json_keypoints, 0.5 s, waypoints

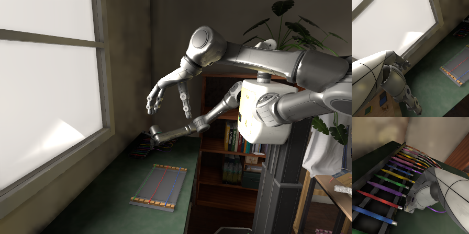R 667 -428 22, 25 -5 -97, -20 -98 0, 0, tips 19 44 123, 20 58 124, 7 48 68, -11 46 61. L 481 382 548, 0 0 -100, -94 34 0, 104, tips 9 10 133, 25 -112 135, 6 -113 135, -11 -113 131. Base. Camera 451 1008 718, 2 -96 -29, -100 -3 2
{"right": {"points": [636.7, -422.2, 138.3, 668.8, -418.5, 22.3, 664.7, -438.0, 22.3], "thumb": [18.5, 43.9, 122.7], "index": [19.6, 58.2, 123.5], "middle": [6.9, 48.3, 67.8], "ring": [-10.7, 46.1, 60.5]}, "left": {"points": [480.5, 381.3, 668.0, 422.5, 402.7, 548.0, 538.8, 360.6, 548.1], "thumb": [8.8, 10.0, 133.1], "index": [24.9, -112.4, 134.9], "middle": [6.5, -112.6, 135.3], "ring": [-11.3, -113.3, 131.3]}, "base": [0.0, 0.0, 0.000]}

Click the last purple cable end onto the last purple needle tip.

{"right": {"points": [633.1, -421.1, 138.8, 665.9, -417.1, 23.0, 661.9, -436.7, 22.9], "thumb": [18.5, 43.0, 122.9], "index": [19.5, 59.1, 123.6], "ring": [-10.7, 46.2, 60.4]}, "left": {"points": [483.2, 380.1, 667.5, 424.9, 401.7, 547.7, 541.3, 359.7, 547.4]}, "base": [0.8, -0.1, 0.001]}
